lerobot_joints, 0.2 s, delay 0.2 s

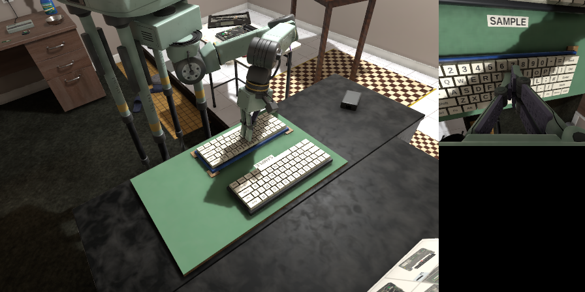R joints -56 98 68 126 63 91 -57, 564 -107 61, -7 -23 -97, -29 -93 24, 0. Torso joints 590. Base. Camera 949 -620 635, -51 51 -69, 77 63 -10
{"j1.pos": -55.8, "j2.pos": 98.1, "j3.pos": 68.4, "j4.pos": 126.1, "j5.pos": 62.9, "j6.pos": 90.5, "j7.pos": -57.2, "grip.pos": 0, "t1.pos": 590.1, "forward.pos": 0.0, "left.pos": 0.0, "turn_left.pos": 0.0}

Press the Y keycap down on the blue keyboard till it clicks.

{"j1.pos": -56.7, "j2.pos": 95.5, "j3.pos": 70.9, "j4.pos": 126.9, "j5.pos": 64.8, "j6.pos": 88.7, "j7.pos": -56.2, "grip.pos": 0, "t1.pos": 590.0, "forward.pos": 0.1, "left.pos": -0.1, "turn_left.pos": 0.0}
